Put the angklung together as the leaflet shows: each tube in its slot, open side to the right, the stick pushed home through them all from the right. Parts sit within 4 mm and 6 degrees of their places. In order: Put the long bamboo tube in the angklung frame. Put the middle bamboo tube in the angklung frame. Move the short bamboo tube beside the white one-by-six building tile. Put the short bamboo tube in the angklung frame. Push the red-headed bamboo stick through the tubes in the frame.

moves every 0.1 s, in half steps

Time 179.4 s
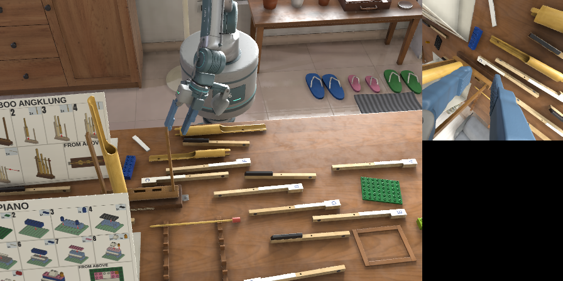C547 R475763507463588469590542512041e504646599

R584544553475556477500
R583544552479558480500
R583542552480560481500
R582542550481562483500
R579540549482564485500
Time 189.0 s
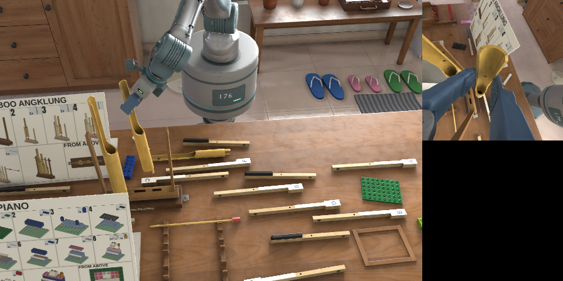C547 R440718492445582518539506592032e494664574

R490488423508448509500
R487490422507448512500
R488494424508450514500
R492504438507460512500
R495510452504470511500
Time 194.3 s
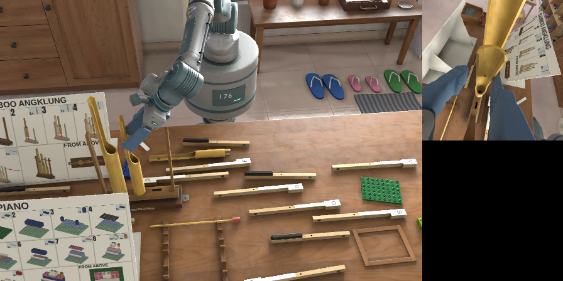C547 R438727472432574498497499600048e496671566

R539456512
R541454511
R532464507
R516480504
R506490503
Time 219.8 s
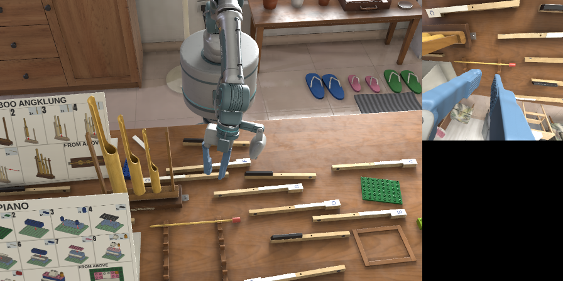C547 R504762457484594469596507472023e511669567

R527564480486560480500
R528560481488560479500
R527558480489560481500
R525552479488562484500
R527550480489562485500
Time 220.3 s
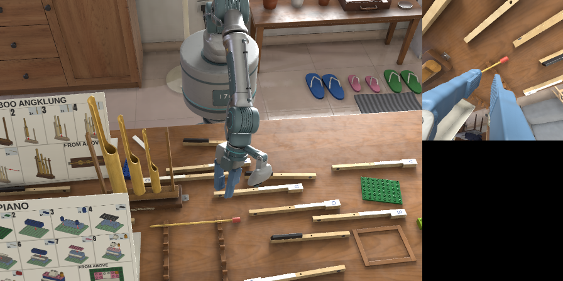C547 R510777451483594469567488427023e514679560

R530544480489562485500
R530546480492562486500
R528548481493562488500
R527552482491558489500
R524552486492548491500
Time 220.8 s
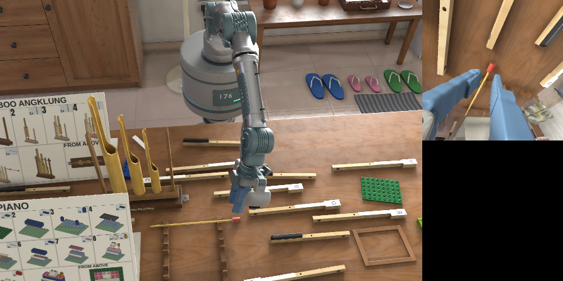C547 R518790446479594473519477405023e520693552

R516544491494534494500
R509530495496518498500
R504512500
hold
hold
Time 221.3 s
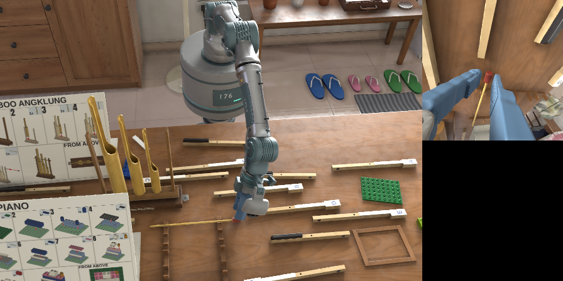C547 R519796444478594474508475404023e521700549

hold
hold
R500502500
R499508498
R500518496
R500522496500500500497
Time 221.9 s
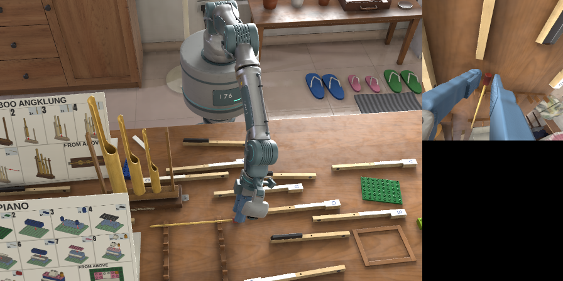C547 R519798443478594474508475404023e521702548

R501522497
R500518500
R500510500
R499508503
R501504502
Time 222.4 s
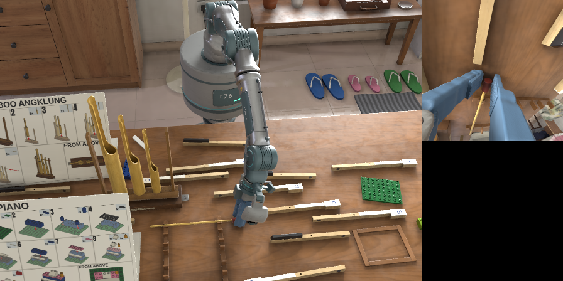C547 R519803443478594474508475403020e522705547

R500502504
hold
R501500502500500500480
hold
hold
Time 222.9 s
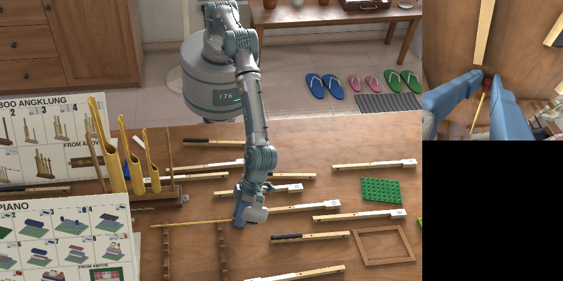C547 R519803443478594474508475403020e522706547

hold
hold
hold
hold
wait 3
R502496503
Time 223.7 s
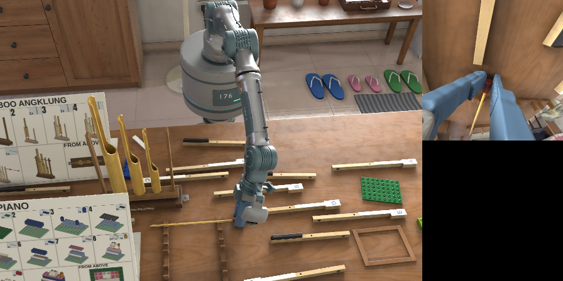C547 R519803443478594474508475403014e522706547

R502488503
R501474502
R499458503
R499456503
R499464503
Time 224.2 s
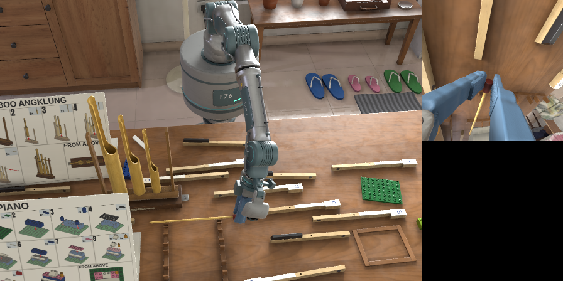C547 R519797443478594474508475404014e521702548

R501478502
hold
hold
hold
R503486505499498498500
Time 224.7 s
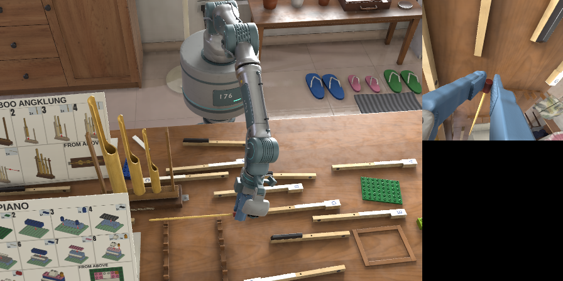C547 R519794443478594474508475403014e521701549

R508472509497498499500
R518446520494496497500
R530426529493494495500
R540408537491494496500
R543404542493494495500
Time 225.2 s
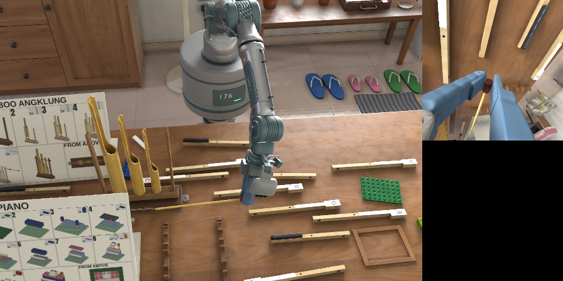C547 R526779449482593467511469406014e522686556

R545404546494496497500
R543402547496498498500
R543402547497498499500
R542402545
R540402546498500501500
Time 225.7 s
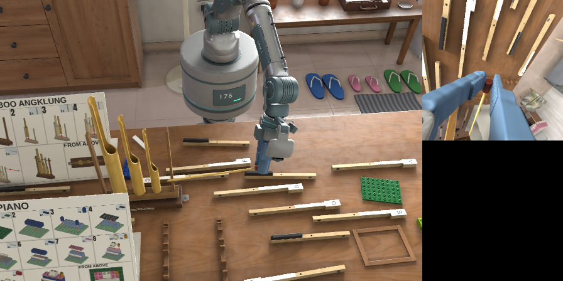C547 R536755460484592463513465407014e525668571

R540402546495500503500
R533406550493504504500
R524412551493508504500
R508428542495510503500
R496450530498508504500
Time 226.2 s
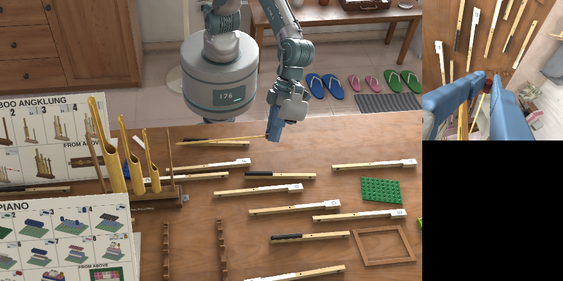C547 R542734471480589459509460409014e527656585

R491474517
R492488507498502501500
R495496503
hold
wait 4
R498496501
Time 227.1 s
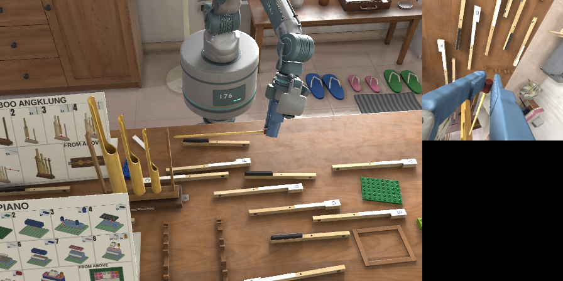C547 R541732472478588459508459409014e527654588

hold
hold
hold
R492498502
R487496501
R481494499499500498500
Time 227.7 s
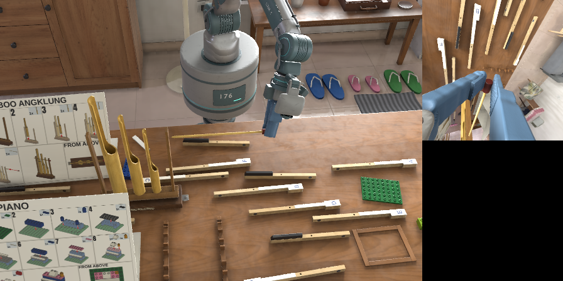C547 R540732472479588459509459409014e526654588

R481494499
R487496501
R494498501
hold
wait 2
R497496502
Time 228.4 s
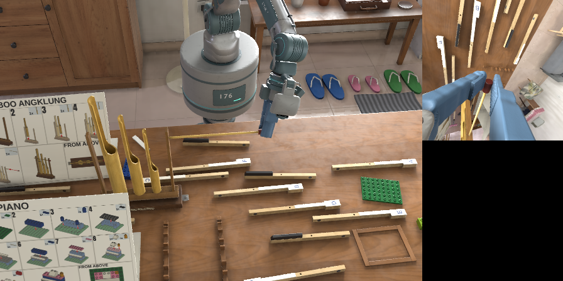C547 R537732472479588458508459409014e525653588

R492496502
R485498502
R479498500
R468498500
R459498501
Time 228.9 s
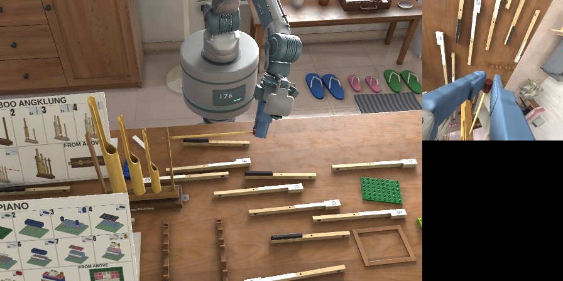C547 R532732471479588458508459409014e523653588

R453498499
R453498499
R462498499
R472498500
R487496501
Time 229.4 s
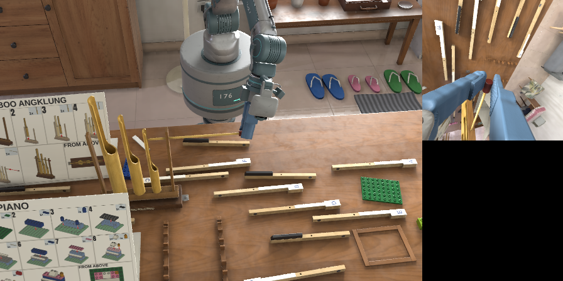C547 R523732471479588458508459409014e519652588

R495496503
hold
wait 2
R497498502
R492498502
R487498501
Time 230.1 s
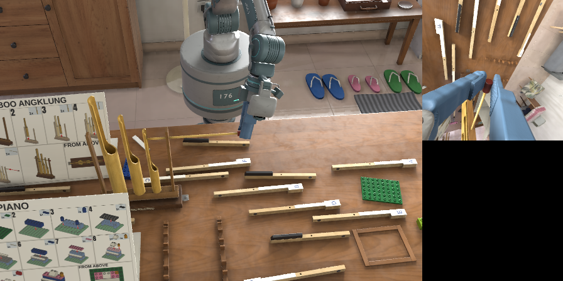C547 R522732471479588458508459409014e519652589

R485498502
R485498502
R485496502
R479496500
R474498499
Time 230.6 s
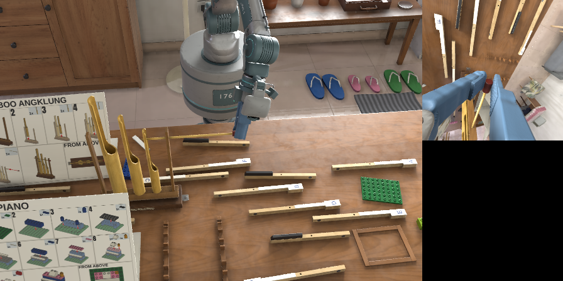C547 R518732470479588458508459409014e517652589

R469498499
R468498500
R469496502
R470498501
R475498501
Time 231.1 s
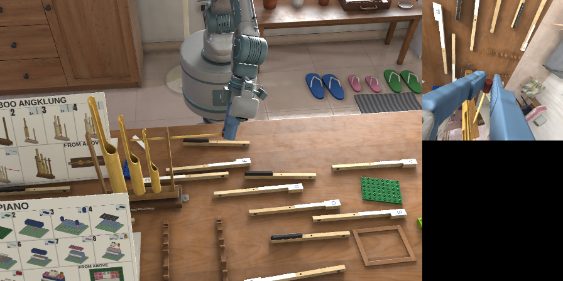C547 R510732470479588458508459409014e514652589

R481498499
R489496502
hold
hold
hold
hold
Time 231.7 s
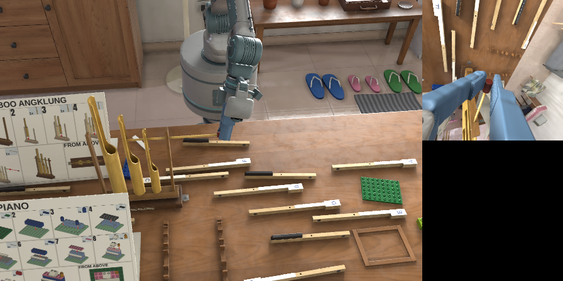C547 R507732469479588458508459409014e513652588

hold
R497496502
R494496501499498498500
R489496502
R488496503
R487496501
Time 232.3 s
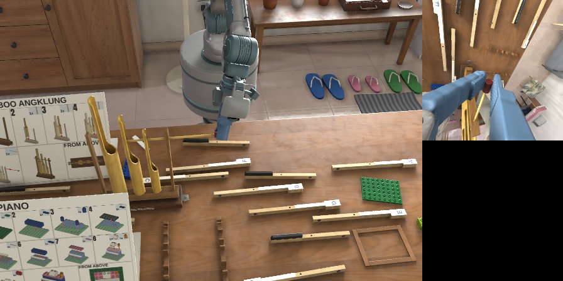C547 R505732469480588458509459409014e512651589

R487498501
R482498501
R478498501
R473496502
R472496500
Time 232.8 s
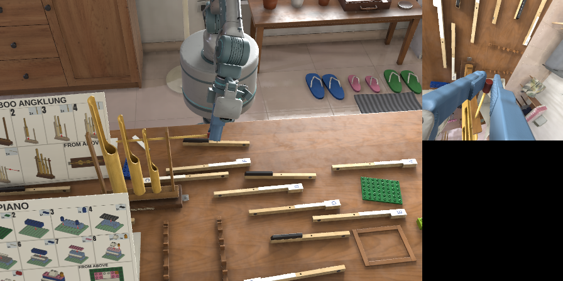C547 R499732469480588458509459409014e510651588

R472498500
R470498501
R470498501
R473496502
R478496501
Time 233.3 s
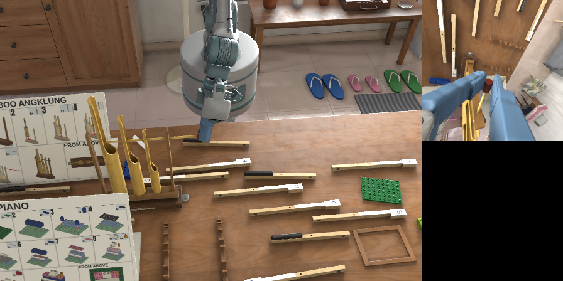C547 R492732468480588458509459409014e507652588

R485496502
hold
R498498501
hold
hold
hold
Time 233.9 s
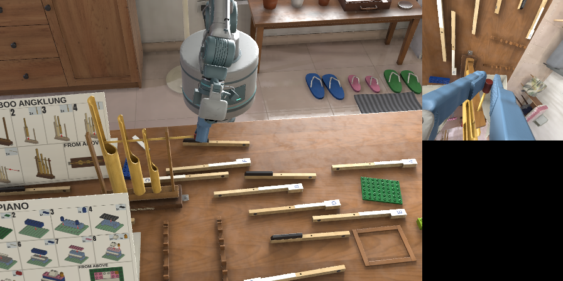C547 R491732468480588458509459409014e507652588

hold
hold
R502496503
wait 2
R499496503
R495496503
R489496502
R489496502
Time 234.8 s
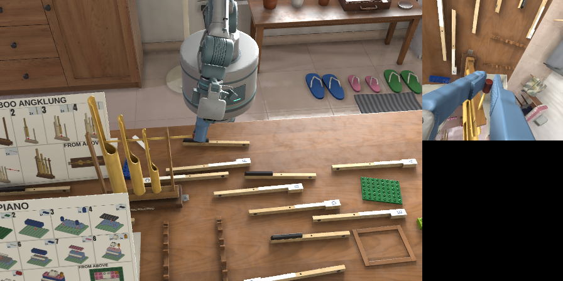C547 R489732468480588458509459409014e506652588

R488496500
R488496503
R482498501
R480498502
R479498500
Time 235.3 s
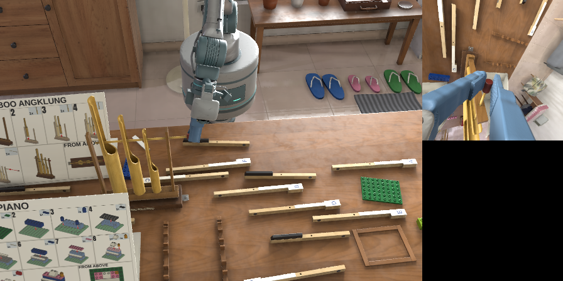C547 R485732468480588458509459409014e505652587

R482496501
R487496501
R492498502
hold
hold
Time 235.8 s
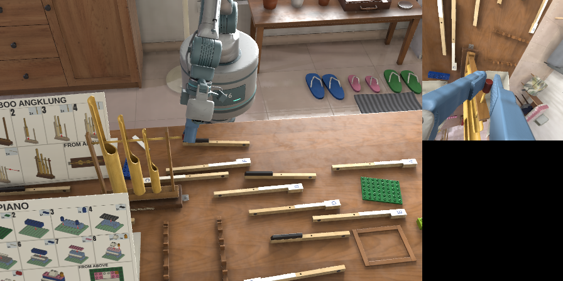C547 R482732467480588458509459409014e503653587

hold
R499496503
R495496503
R489496502
R485498502
R480498502
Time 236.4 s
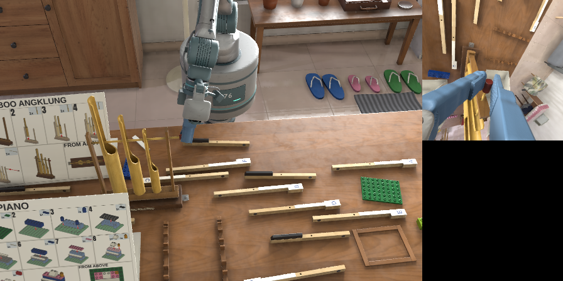C547 R479732467480588458509459409014e503653587

R476498502
R473496502
R473496502
R479496500
R487496501
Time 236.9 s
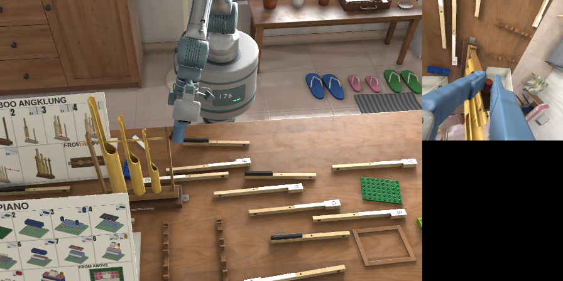C547 R473732467480588458509459409014e500653586

R494496501
R495496503
hold
hold
R499496503500500500511
hold
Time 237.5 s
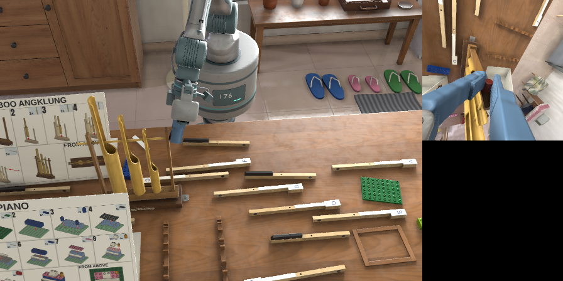C547 R472732467480589458509459409014e500654586

hold
hold
hold
R503498501
R503494501500500500503
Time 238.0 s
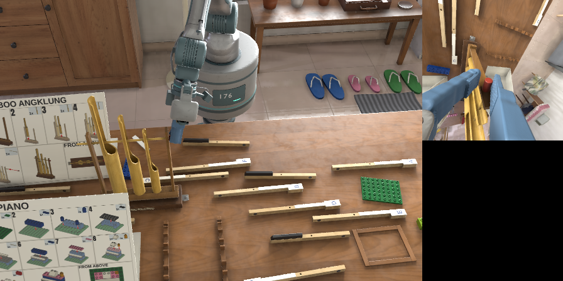C547 R472732467480588458509459409027e499654586

R506480503
R511460512500500500516
R519438521
R527422531500500500540
R540416534500500500539
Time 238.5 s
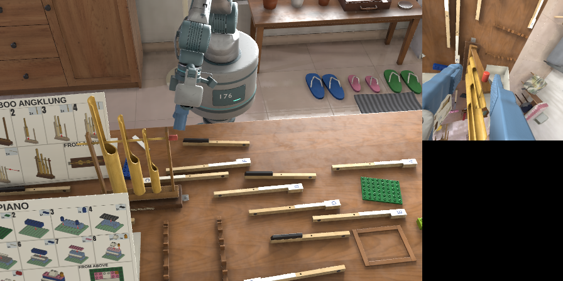C547 R476719471480589458509459409070e501651591

R549418534500500500532
R554420534
R555424531
R543440526
R529460518
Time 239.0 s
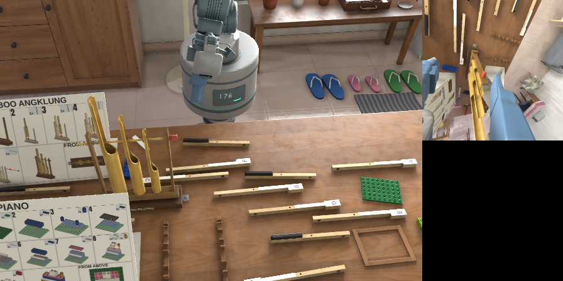C547 R488702478480588458509459409090e506645600

R514478508
hold
R502498503
hold
hold
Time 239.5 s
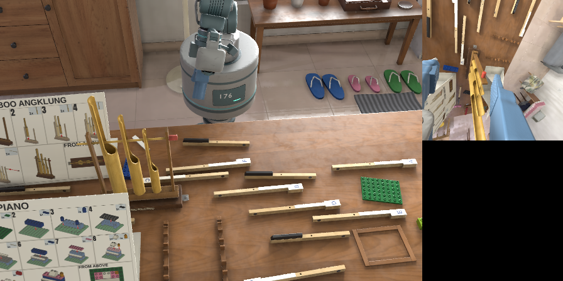C547 R489700479480589458509459409090e507645601

hold
hold
hold
hold
hold
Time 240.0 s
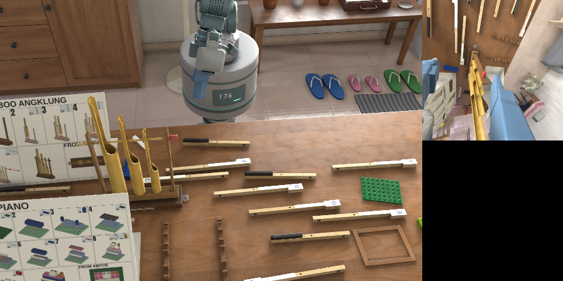C547 R489700479480589458509459409090e507645601

hold
hold
hold
hold
hold
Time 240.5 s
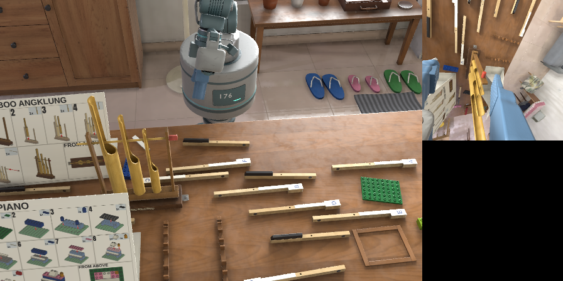C547 R489700479480589458509459409090e507645601

done
